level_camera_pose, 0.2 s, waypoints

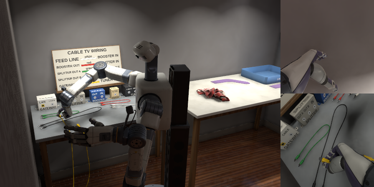R -562 796 1655, -76 64 11, 56 55 62, 0, tips 17 37 124, 16 59 125, 7 45 62, -10 43 56, -22 42 51. L -228 463 885, -79 -1 61, 61 9 79, 96, tips 15 12 123, 21 -106 124, 4 -106 125, -13 -107 122, -28 -104 102. Base. Camera 849, 0 36 93, 100 0 0
R359699664424564511556555562000t500500500i500500500m500500500r500500500l500500500 L443616471421499561561509579096t500500500i500500500m500500500r500500500l500500500 B500500500

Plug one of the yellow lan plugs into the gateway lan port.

R341700680407537503536587535001t502521492i504479491m500500501
